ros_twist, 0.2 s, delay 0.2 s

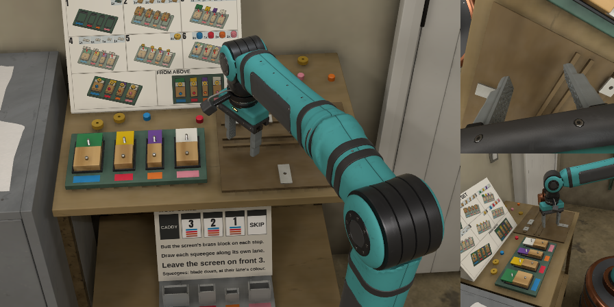R 556 10 69, 0 1 -100, 94 35 1, 66. Camera -591 485 1211, 68 -26 -69, -37 -93 -1

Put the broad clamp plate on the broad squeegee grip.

twist: {linear: {x: -0.107, y: -0.100, z: -0.055}, angular: {x: 0.00, y: -0.02, z: -0.92}}
gripper: {position: 0.066}
